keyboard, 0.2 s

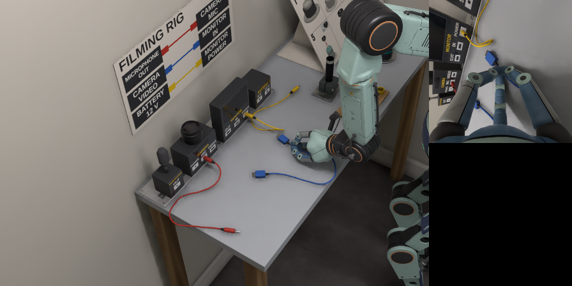R 119 1294 1184, -59 58 57, 41 82 -40, 0, tips 0 -7 149, 5 2 149, -6 2 148. Base. Camera 1309, -7 73 68, 100 9 0

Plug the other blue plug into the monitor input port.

> d3 r10 s2 thumb 0 -13 5 index 16 10 10 middle -14 8 8
